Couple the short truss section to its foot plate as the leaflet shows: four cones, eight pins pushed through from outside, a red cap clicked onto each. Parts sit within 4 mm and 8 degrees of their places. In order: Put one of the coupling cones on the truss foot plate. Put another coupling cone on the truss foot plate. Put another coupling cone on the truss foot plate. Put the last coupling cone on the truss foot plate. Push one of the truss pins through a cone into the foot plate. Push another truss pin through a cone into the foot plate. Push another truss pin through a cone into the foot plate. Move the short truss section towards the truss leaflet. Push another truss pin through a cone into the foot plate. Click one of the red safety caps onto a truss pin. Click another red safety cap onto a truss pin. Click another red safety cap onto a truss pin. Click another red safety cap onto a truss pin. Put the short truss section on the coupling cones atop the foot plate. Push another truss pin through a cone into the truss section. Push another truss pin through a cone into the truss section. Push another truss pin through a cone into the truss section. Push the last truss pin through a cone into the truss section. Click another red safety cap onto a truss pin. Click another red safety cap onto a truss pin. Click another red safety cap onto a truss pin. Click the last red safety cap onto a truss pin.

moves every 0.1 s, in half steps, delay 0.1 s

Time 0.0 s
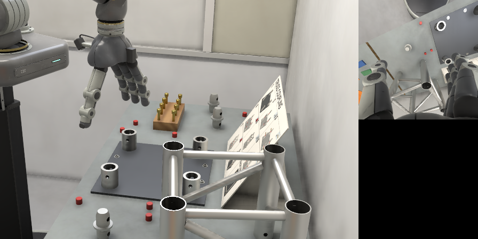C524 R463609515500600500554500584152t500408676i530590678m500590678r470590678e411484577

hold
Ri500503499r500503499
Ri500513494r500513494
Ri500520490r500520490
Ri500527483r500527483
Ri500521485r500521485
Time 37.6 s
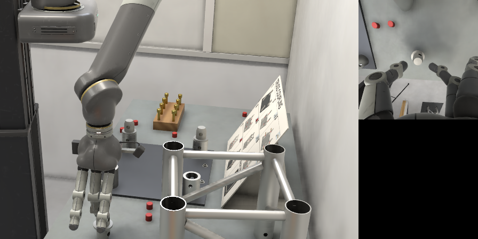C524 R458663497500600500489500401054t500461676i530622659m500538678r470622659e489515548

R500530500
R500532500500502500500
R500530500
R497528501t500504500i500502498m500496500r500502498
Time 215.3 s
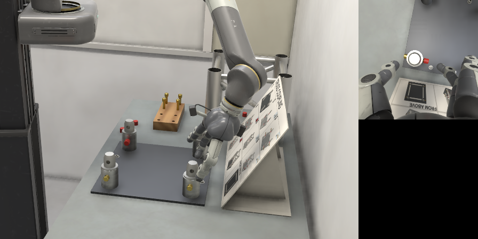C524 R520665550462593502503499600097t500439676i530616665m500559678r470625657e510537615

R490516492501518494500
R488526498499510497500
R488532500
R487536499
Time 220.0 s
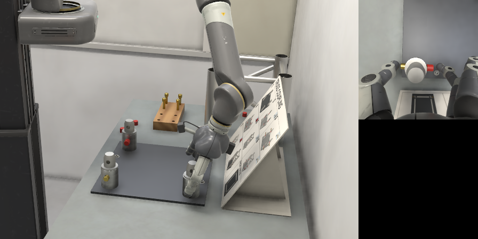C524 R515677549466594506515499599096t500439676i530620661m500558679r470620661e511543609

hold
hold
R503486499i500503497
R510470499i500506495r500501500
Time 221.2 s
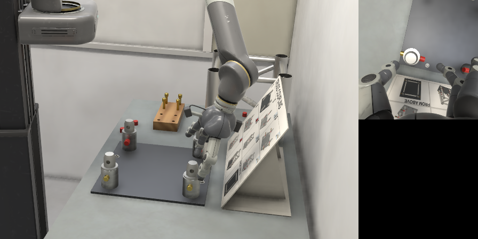C524 R520665554470595502491495599096t500439676i530625657m500558679r470625657e509532616

R503504531504464493500e492480527
R503504531506464494500
R501504532506464494500
R503504531505466491500
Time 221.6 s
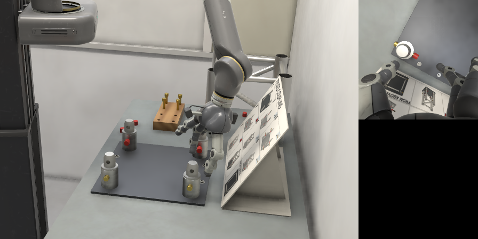C524 R521666561475597498463492593096t500439676i530625657m500558679r470625657e507528622

R502504533505466491500
R501502530504464493500
R501502530504464493500
R501504532507464492500
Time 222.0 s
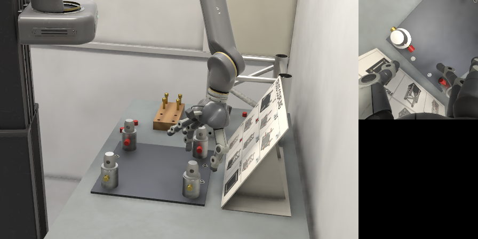C524 R521667568482598496439492579096t500439676i530625657m500558679r470625657e505524627

R503504531507466492500
R504504530504466493500
R501504530504464493500
R502504533507464492500
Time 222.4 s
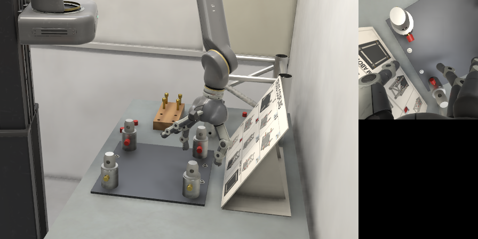C524 R522668575489599495419493559096t500439676i530625657m500558679r470625657e504520629

R501504530507464492500
R502504529505466491500
R502504529504466493500
R502504529504466493500
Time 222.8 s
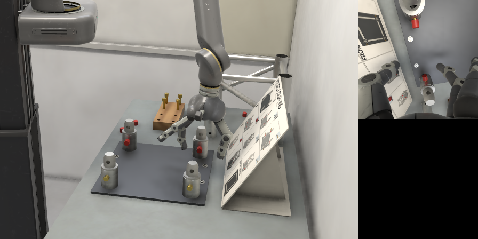C524 R522669581495600497407496537096t500439676i530625657m500558679r470625657e503515628

R503512524506472494500
R505522516505478496500
R509532509502488496500
R509538505501496498500
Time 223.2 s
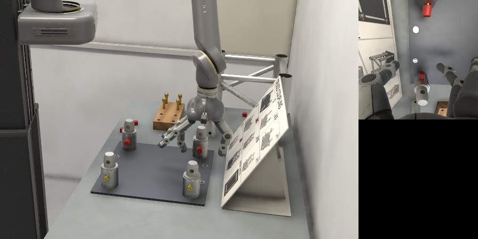C524 R523672586499600500401499516096t500439676i530625657m500558679r470625657e503514626

R506534501
R504526500
R503514499
hold
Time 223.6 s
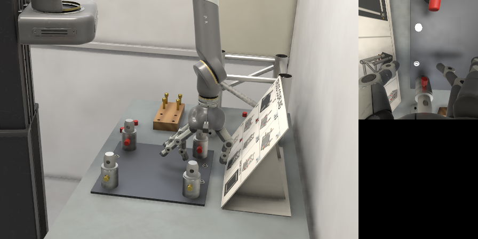C524 R525679587500600500401500514096t500439676i530625657m500558679r470625657e505520624

hold
hold
R505498498
R511500497
R517500498
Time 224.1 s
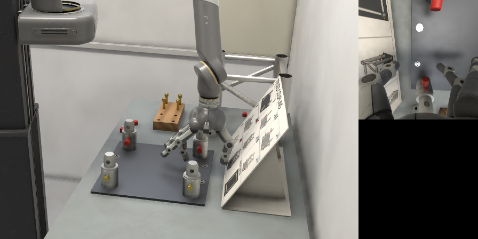C524 R526679586500600500401500514096t500439676i530625657m500558679r470625657e505521624

R523500496
R525500496
R523500496
R524500497
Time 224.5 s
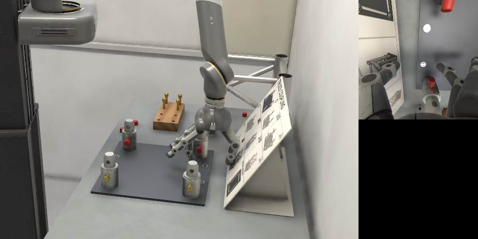C524 R531679586500600500401500514094t500441676i530625657m500558679r470625657e506523625

R523500495
R520500497t500498500
R514500499
hold
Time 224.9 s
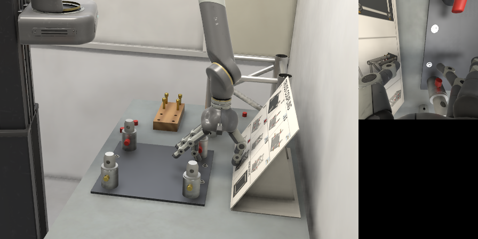C524 R535679585500600500401500514094t500441676i530625657m500558679r470625657e506525625

Rt500498500
hold
Rt500498500
hold
R493492501
R485480503
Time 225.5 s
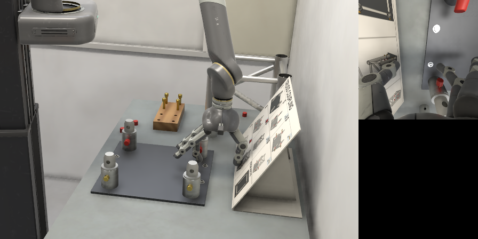C524 R536679585500600500401500514095t500440676i530625657m500558679r470625657e506525625

R473466515
R463456530t500501500
R456448551
R452444567
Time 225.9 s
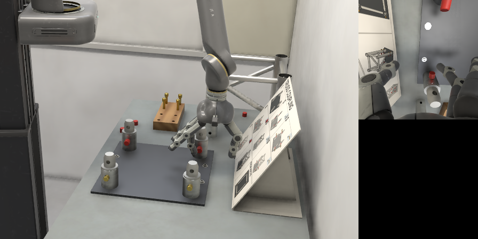C524 R530672588501600500401500514096t500439676i530625657m500558679r470625657e503516628

R449442577
R449442577
R451442576
R453446572
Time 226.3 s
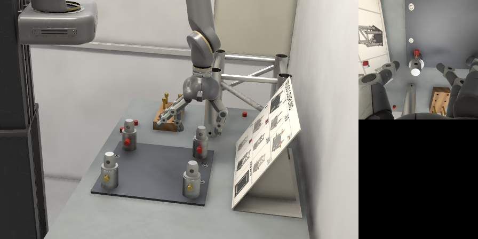C524 R519659604501600500401501514095t500440676i530625657m500558679r470625657e493501637

R460456560
R472468542
R487484520
R496496507
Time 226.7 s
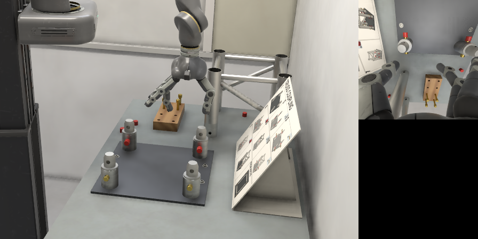C524 R510649617501600500401501514095t500440676i530625657m500558679r470625657e481490645

hold
hold
B501500499
B510500489
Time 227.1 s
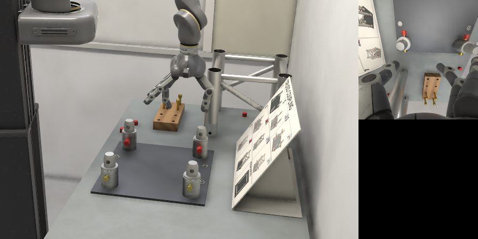C524 R510649618500600500401500514095t500440676i530625657m500558679r470625657e480489646

B524499472
R505504498 B538498449
R507504495 B546497438
R503502495 B545497440
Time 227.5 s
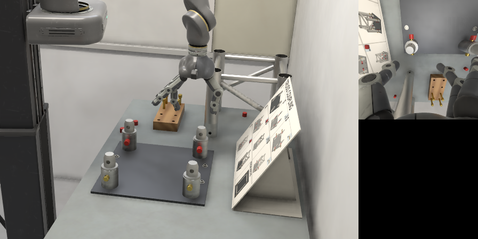C524 R520649612501600500402501520095t500440676i530625657m500558679r470625657e493489642

B536497451
B521498469
B503498484
R496496503 B484499486
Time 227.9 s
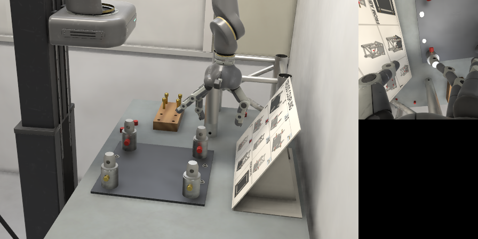C524 R537649596500600500406500533095t500440676i530625657m500558679r470625657e513490630

B468499478
B457499470
B450500463
R498500499 B450500459
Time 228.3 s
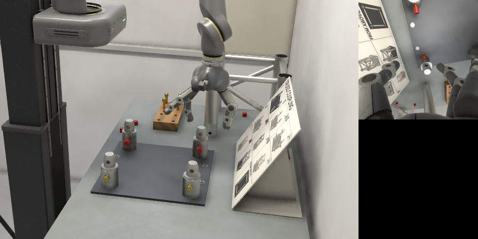C524 R523649590500600500408500540095t500440676i530625657m500558679r470625657e502490625

B456500463
B468499472
B484499485
R505502503 B496499502
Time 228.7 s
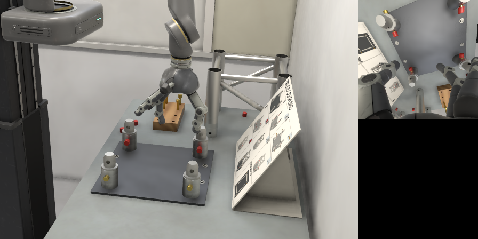C524 R502649582501600500413500549095t500440676i530625657m500558679r470625657e486489619

B501499522
B501499539
R496498503500498500500 B500499544
B500499535
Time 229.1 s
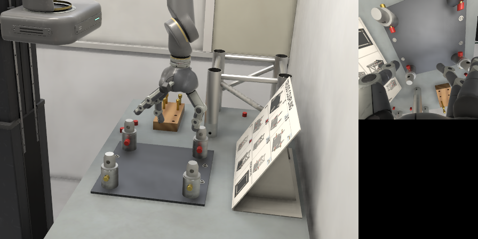C524 R503649586500600500411500546095t500440676i530625657m500558679r470625657e484489624

B500499517
hold
hold
hold
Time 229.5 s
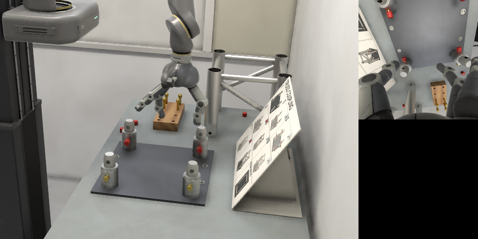C524 R504649596500600500408500538095t500440676i530625657m500558679r470625657e482489630

hold
R515490515503498499500 B500500500
R531478531503496499500
R547466551504494500500
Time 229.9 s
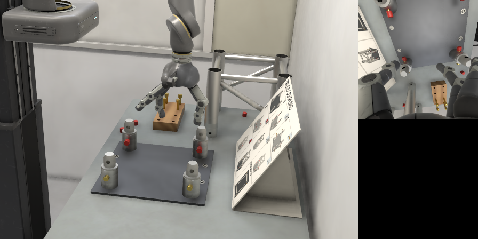C524 R505648597501600501407500538095t500440676i530625657m500558679r470625657e482489630

R562458566505492498500
R566454571504490500500
R566452571504492502500
R565452572504492502500
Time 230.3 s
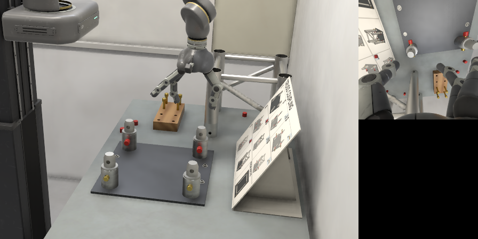C524 R517639610500600505405499532095t500440676i530625657m500558679r470625657e476486640

R563450571504492502500
R562450570502492501500
R562448570501492503500
R561450572501492503500
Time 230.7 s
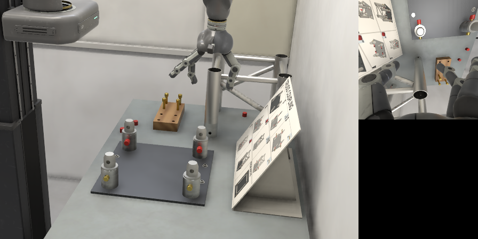C524 R532628626499600506404497526095t500440676i530625657m500558679r470625657e471486648

R562452573499494502500
R562464578497494501500
R564478583498494499500
R564488588496496498500
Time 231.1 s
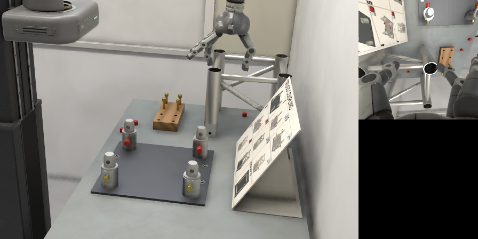C524 R545618643496600505402495521095t500440676i530625657m500558679r470625657e470489653

R564488588496496498500
R562488587497494496500
R561490584497494494500
R553496575
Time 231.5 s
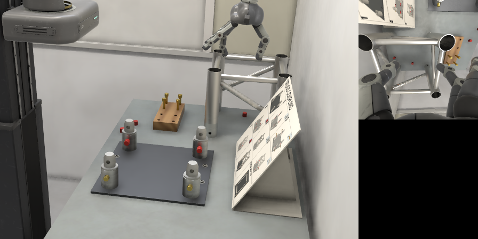C524 R559615662497600502402497518095t500440676i530625657m500558679r470625657e474500659

R541506562497496496500
R523518533
R508522511
R500514500
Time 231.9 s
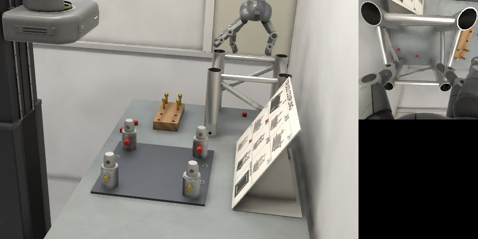C524 R568616676499600499401499515095t500440676i530625657m500558679r470625657e478510662

hold
hold
hold
hold
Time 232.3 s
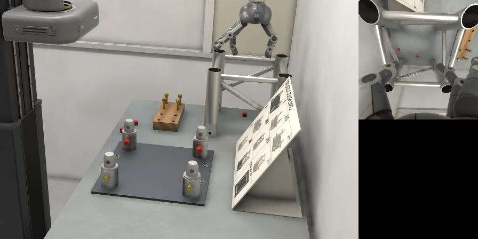C524 R568618676500600499401500515095t500440676i530625657m500558679r470625657e478511662

Rt500497500m500503500
Rt500481499i500498501m500519498r500498501
Rt500459492i500496502m500540492r500500499
Rt500449483i500495502m500544488r500497501
Rt500457481m500541484r500502497
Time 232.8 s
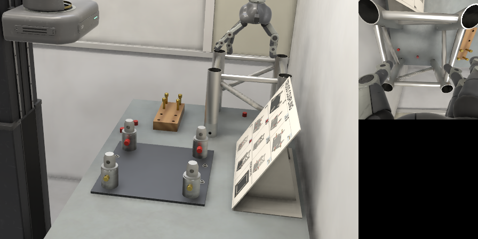C524 R568618676500600500401500515131t500423675i530622658m500577677r470621660e478511662

Rt500476487m500524488r500503496
Rt500488492m500512492r500503496
Rt500498498r500503496
Rt500497497
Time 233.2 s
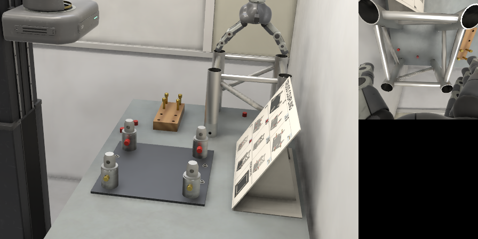C524 R568618676500600500401500515152t500383659i530618661m500617661r470617664e478511662

R500500500t500528517i500491505m500492504r500471514
Rt500512511i500487509m500487509
R500502500t500510508i500487509m500487509
R500502500t500508506i500489508m500488509
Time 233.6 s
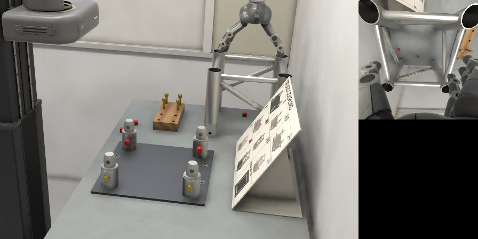C524 R568618676500600500401500515152t500396669i530609667m500609666r470591677e478511662

R500504500t500514507i500487508m500487508
R500504500i500487508m500487508
R500504500t500505502i500488505m500488505
R500504500i500501500m500501500r500499501
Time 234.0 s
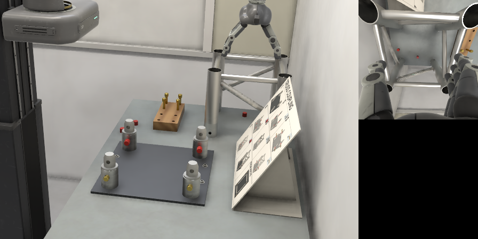C524 R568619676500600500401500515152t500407675i530594676m500594676r470588678e478512662

R498506499t500506503i500497501m500497501r500494502
R498508499t500499500i500497501m500497501r500499500
R500510500t500502501i500497502m500497502r500501500
R500512500t500503501i500497501m500497501r500501499
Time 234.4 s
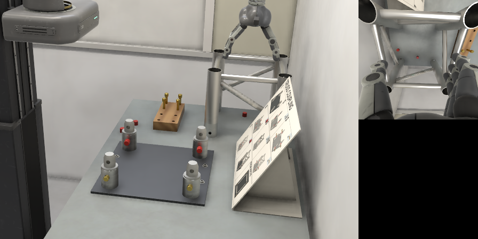C524 R568620676500600500401500515152t500409676i530590678m500589678r470585679e478512662

R500516500t500513504i500493502m500493502r500495501
R500520500t500502501i500498501m500499501r500499500
R500526500t500498498i500501499m500501499r500503499
R500532500t500495498i500502499
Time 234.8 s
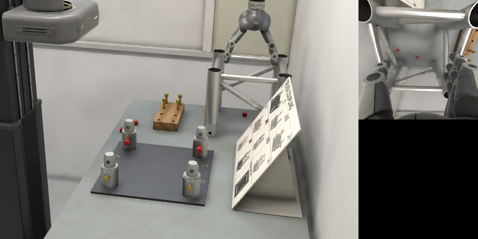C524 R568624676500600499401500515149t500415678i530586679m500586679r470584679e479514662

R501538498
R501542498
R500544500501498498500
R498546499
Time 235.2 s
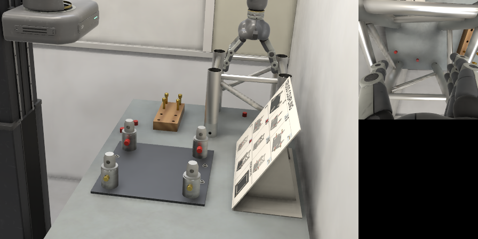C524 R568633676500600499401500515152t500410676i530587678m500587678r470587678e481520663

R498540499t500493498i500507498m500507498r500507498
R500532500
R500522500t500494498i500506498m500506498r500506498
R498514499t500489493i500511493m500511493r500511493
